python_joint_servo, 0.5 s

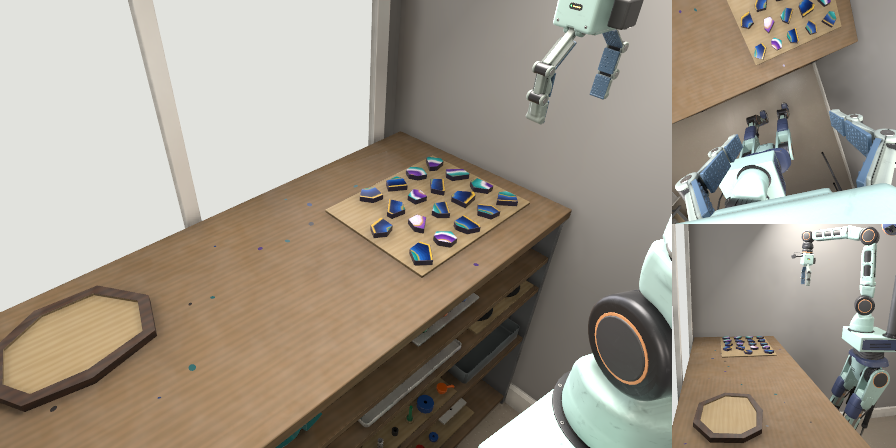R joints 21 -3 -15 98 -1 85 -35, 330 -215 432, 0 0 -100, 0 -100 0, 138. Torso joints 432. Base. Camera -67 461 754, 67 -43 -61, -55 -83 -1
arm.servo_j([0.359, -0.047, -0.253, 1.704, -0.012, 1.482, -0.611])
arm.gripper.move(0.138)
torso.move(0.432)
base.move(0.000, 0.000, 0.000)

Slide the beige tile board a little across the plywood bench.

arm.servo_j([0.359, -0.047, -0.253, 1.703, -0.012, 1.483, -0.611])
base.move(0.027, -0.065, 0.093)
